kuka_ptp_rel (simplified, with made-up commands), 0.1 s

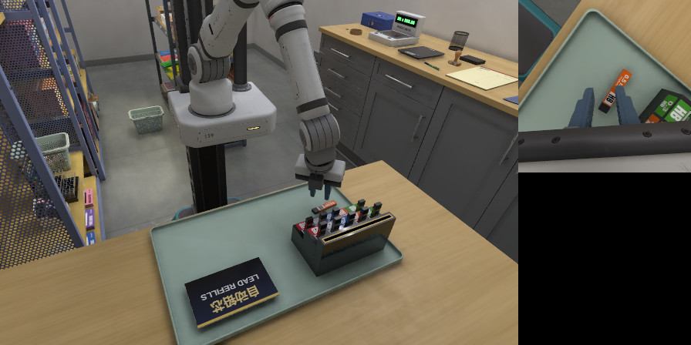R joints -12 40 105 24 44 37, 544 162 913, -15 25 -96, 69 72 8, 27. Torso joints 552. Base. Camera 1066 -228 1460, -73 30 -61, 36 93 2

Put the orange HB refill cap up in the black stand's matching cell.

PTP_REL {A1 1.07, A2 0.13, A3 0.14, A4 3.13, A5 0.21, A6 2.63}
GRIP(25.3)
